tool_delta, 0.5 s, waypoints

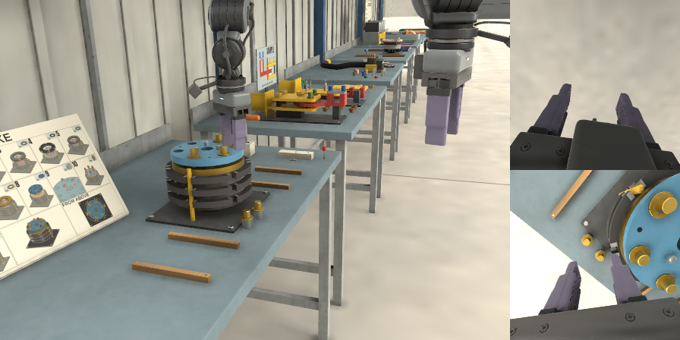R -62 306 1128, 0 100 0, -56 0 83, 42. L 278 191 727, 0 100 0, 56 0 83, 64. Base. Camera 523, -1 32 95, 100 3 0

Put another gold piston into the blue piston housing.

R494489549500499434500 B500500500
